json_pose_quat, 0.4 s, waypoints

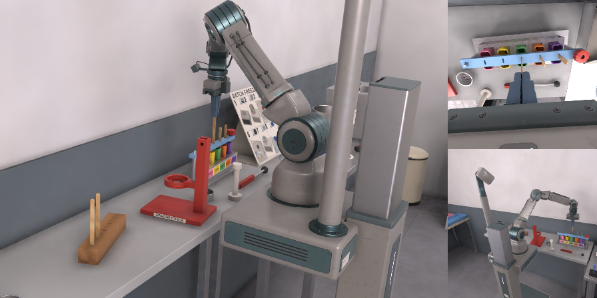R 515 -340 224, 0 -2 -100, 6 -100 2, 1. Base. Camera -437 1356 701, 45 -84 -30, -87 -49 7
{"arm": {"position": [0.515, -0.340, 0.224], "rotation": [0.010, 0.999, 0.031, -0.001], "gripper": 0.001}, "base": [0.000, 0.000, 0.000]}

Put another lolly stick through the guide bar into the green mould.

{"arm": {"position": [0.515, -0.340, 0.166], "rotation": [0.010, 1.000, 0.030, -0.001], "gripper": 0.000}}
